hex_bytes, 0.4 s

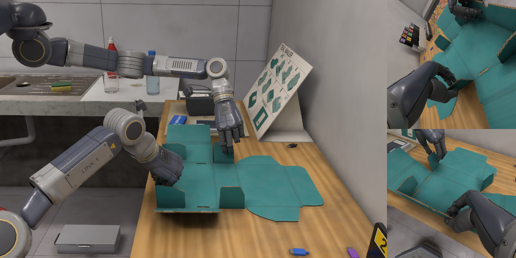R -75 494 800, -22 88 43, 98 20 10, 0, tips 18 33 124, 22 46 124, 7 46 123, -10 43 56, -22 41 51. L 109 482 958, 21 98 0, -1 0 100, 13, tips 15 -33 125, 23 -61 125, 6 -61 125, -10 -40 66, -22 -39 60. Base. Camera 1335, 1 40 92, 100 -1 0

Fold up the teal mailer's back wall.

800800800800800800FFF8008008008008008008008008008008008008008008008077FC816800800800FFF8017BA80280184E802800851801800800800800800800800800800
